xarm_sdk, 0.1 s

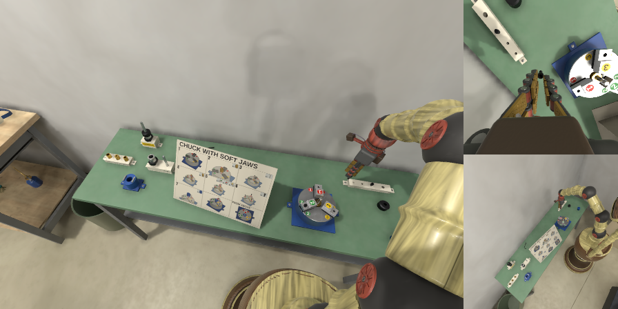R 602 -189 163, 1 -1 -100, -85 53 -1, 11. Base. Camera 50 204 922, 57 12 -81, 21 -98 0
arm.set_servo_cartesian([602.4, -189.4, 163.2, -179.3, -0.1, -121.8])
arm.set_gripper_position(69)
base.move(0.0, 0.0, 0.0)

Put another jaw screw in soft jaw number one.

arm.set_servo_cartesian([575.9, -128.6, 161.2, -180.1, 0.2, -135.1])
arm.set_gripper_position(0)
base.move(0.1, -0.2, 0.0)
